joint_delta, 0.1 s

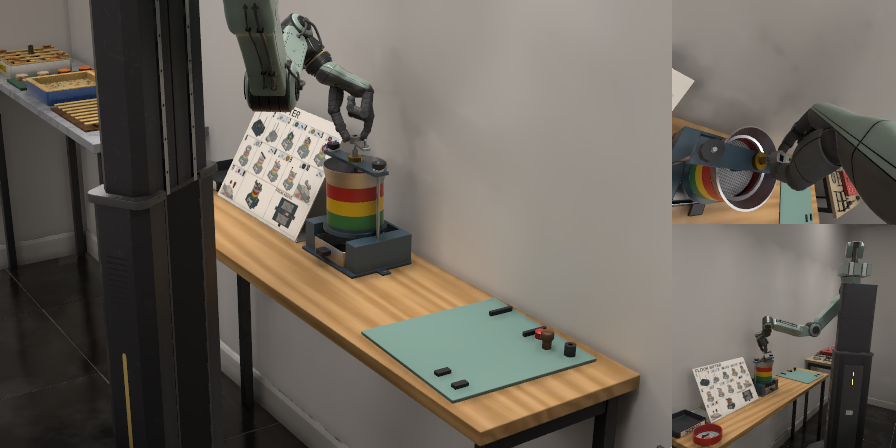R joints -110 39 64 -45 -109 59, 9 600 299, 21 -29 -93, 86 52 3, 8, tips 23 38 148, 23 76 150, 8 55 75, -14 52 67. Torso joints 834. Base. Camera 987 -1582 966, -40 85 -35, 91 42 0

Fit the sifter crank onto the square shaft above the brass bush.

R500492509504517463492t502525491i502475491m500500500r500500500
